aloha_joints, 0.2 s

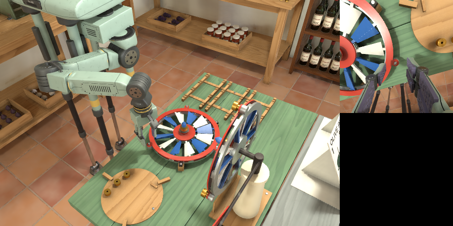R joints 101 102 -79 120 -74 93 42, 545 -254 104, 1 1 -100, -37 -93 -1, 44. Torso joints 617. Base. Camera 1052 -776 907, -44 58 -69, 82 56 -5
[1.755, 1.775, -1.372, 2.086, -1.290, 1.628, 0.739, 0.36, 0.617, 0.000, 0.000, 0.000]

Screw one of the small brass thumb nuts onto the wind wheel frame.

[1.762, 1.745, -1.331, 2.012, -1.308, 1.702, 0.257, 0.31, 0.617, 0.000, 0.000, 0.000]
